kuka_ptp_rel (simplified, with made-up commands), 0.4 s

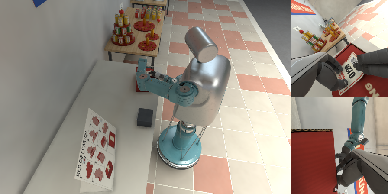R joints 11 35 -57 112 93 57 -106, 468 -157 889, 90 -26 -34, 42 45 78, 9, tips 14 28 124, 16 61 125, 7 43 74. L joints 84 -4 -94 59 74 -44 9, 541 -141 879, 0 0 -100, -53 85 0, 29, tips 15 -24 124, 21 -67 124, 4 -69 124. Torso joints 300. Base. Camera -24 931 1912, 29 -60 -75, -88 -48 4

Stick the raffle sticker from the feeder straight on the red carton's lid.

R: PTP_REL {A1 -2.21, A2 2.80, A3 -1.11, A4 4.26, A5 -0.50, A6 2.30, A7 -0.95}
R: GRIP(11.2)
R: SET_thumb({thumb_x 0.8, thumb_y -1.4, thumb_z -0.3})
R: SET_index({index_x -0.4, index_y 2.5, index_z 0.0})
L: PTP_REL {A1 0.08, A2 0.04, A3 0.02, A4 0.11, A5 -0.01, A6 -0.05, A7 0.08}
L: GRIP(25.9)
